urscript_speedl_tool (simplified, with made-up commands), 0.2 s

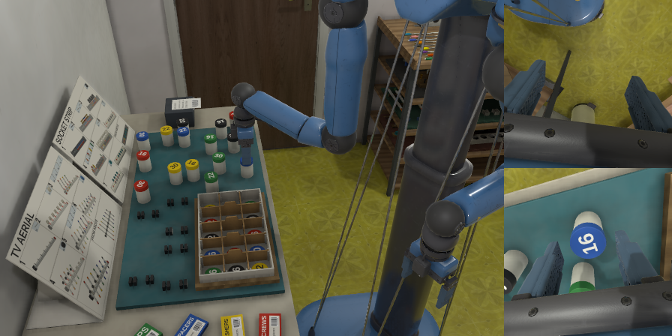R -48 941 1262, 0 100 0, 4 0 -100, 62. L 376 925 704, 0 100 0, 54 0 -84, 94. Base. Camera 1042, -2 62 78, 100 3 0

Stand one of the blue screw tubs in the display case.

right: speedl(in_tool([0.000, 0.000, 0.063, 0.00, 0.00, 0.00]), a=5)
right: rq_move(87)
left: speedl(in_tool([0.000, 0.000, 0.000, 0.00, 0.00, 0.00]), a=5)
left: rq_move(0)
set_base([0.000, 0.000, 0.00])
